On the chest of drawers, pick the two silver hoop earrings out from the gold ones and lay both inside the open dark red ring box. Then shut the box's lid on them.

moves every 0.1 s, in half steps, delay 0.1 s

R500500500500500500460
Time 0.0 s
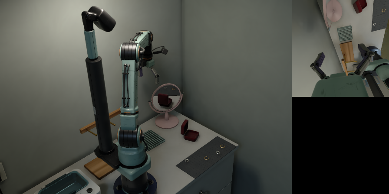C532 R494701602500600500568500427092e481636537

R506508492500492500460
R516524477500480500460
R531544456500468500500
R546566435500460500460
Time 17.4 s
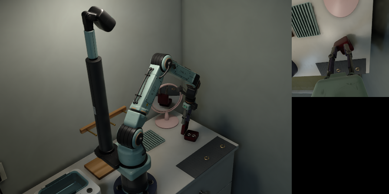C532 R535751593486599507569505572021e508656554

R540508479485500472500
R540514479489500477500
R540524479
R537530482
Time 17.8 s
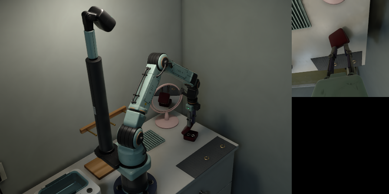C532 R540752590498600501569501572021e505656556

R533536484
R526542487
R520540490
R513534492
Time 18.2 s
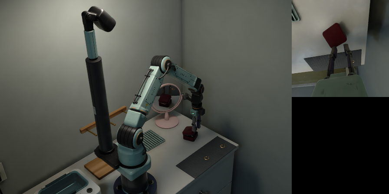C532 R545758588500600500569500572021e507660558

R508522496
hold
hold
hold
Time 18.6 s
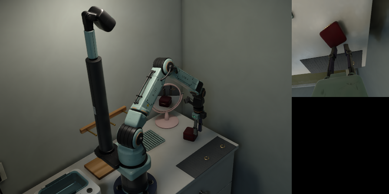C532 R547761587500600500569500572021e509663559

R500480500500500500540
R501454498500500500540
R508420496500500500540
R517398493500500500540
R523398489500500500540
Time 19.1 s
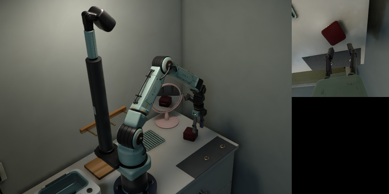C532 R547754587500600500569500572058e508657555

R526412487500500500530
R520442490
hold
R504488498
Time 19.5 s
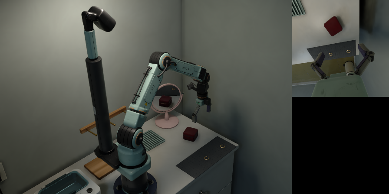C532 R551741585500600500569500572091e507653551

hold
hold
hold
hold
